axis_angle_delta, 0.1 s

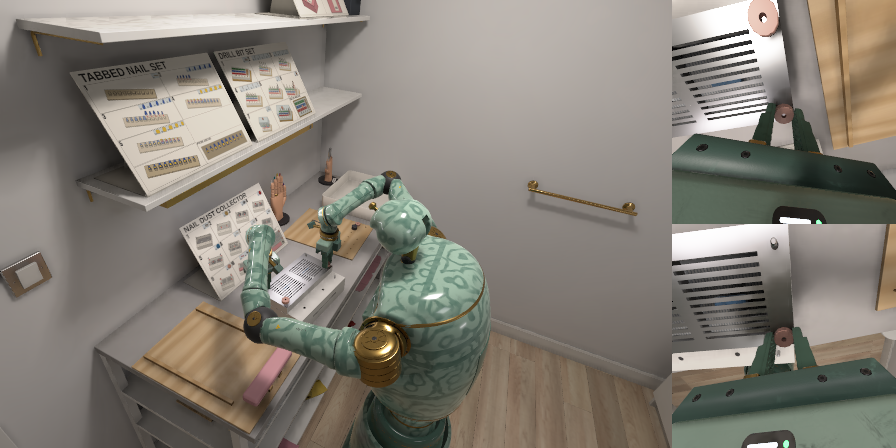R 441 -202 109, 0 0 -100, 0 -100 0, 25. L 573 25 108, 0 1 -100, 52 86 1, 25. Base. Camera 12 753 971, 33 -77 -55, -90 -43 7

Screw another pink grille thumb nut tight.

right position: 0.0 0.0 0.0; rotation: 0.00 0.00 1.00 17.8; gripper: 4.0
left position: 0.0 -0.1 0.0; rotation: 0.00 -0.01 1.00 17.3; gripper: 4.0
base: 0.0 0.0 0.0
